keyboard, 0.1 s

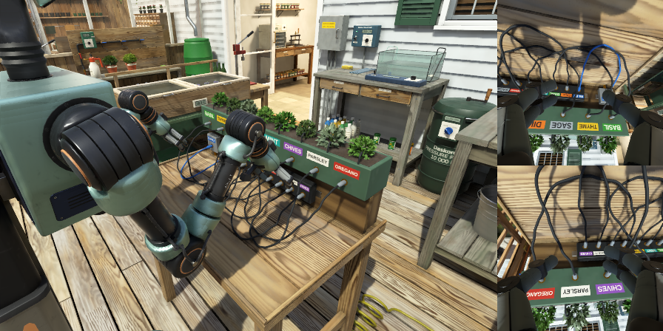R 70 426 718, 36 84 41, -70 -5 71, 65, tips 0 -41 141, 12 41 142, -12 41 142. L -280 426 997, 38 82 42, -73 -1 68, 65, tips 0 41 141, 12 -41 143, -12 -41 142. Base. Camera 629, -1 47 89, 100 3 0

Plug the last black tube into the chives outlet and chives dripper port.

R> a4 s9 q1 l1 thumb 0 -1 0
